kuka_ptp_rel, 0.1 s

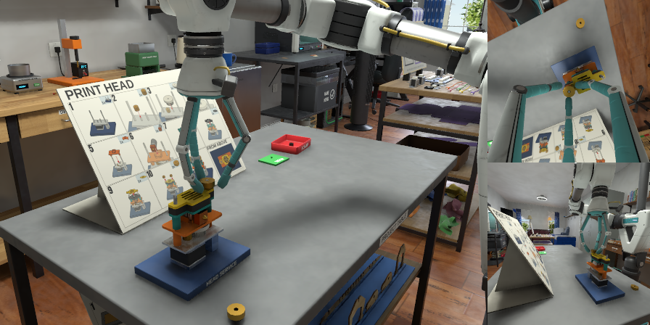R joints 108 -2 -85 78 -79 97 -142, 449 194 142, 0 0 -100, 73 69 0, 32, tips 0 -22 199, 20 11 199, -19 11 199. Torso joints 278. Base. Camera -46 624 415, 65 -68 -34, -72 -69 0

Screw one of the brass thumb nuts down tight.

GRIP(23.2)
SET_thumb({thumb_x 0.0, thumb_y 2.5, thumb_z 0.0})
SET_index({index_x -2.1, index_y -1.0, index_z 0.0})
SET_middle({middle_x 2.1, middle_y -1.0, middle_z 0.0})
